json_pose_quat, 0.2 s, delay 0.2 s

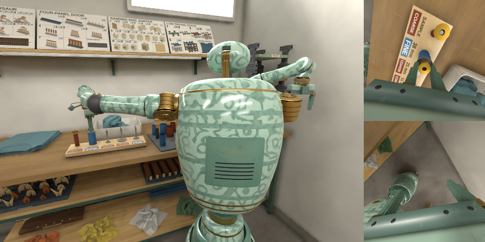R 318 -419 267, 0 0 -100, 0 -100 0, 110. L 327 745 138, 0 0 -100, 82 57 0, 29. Base. Camera -638 124 445, 96 7 -26, 7 -100 -1
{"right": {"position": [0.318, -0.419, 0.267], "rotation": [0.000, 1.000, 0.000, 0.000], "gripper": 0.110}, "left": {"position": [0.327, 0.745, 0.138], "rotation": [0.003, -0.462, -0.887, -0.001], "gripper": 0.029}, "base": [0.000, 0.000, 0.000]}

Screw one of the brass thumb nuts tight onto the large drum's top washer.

{"right": {"position": [0.319, -0.419, 0.267]}, "left": {"position": [0.327, 0.746, 0.138], "rotation": [0.002, -0.807, -0.591, -0.002], "gripper": 0.020}}
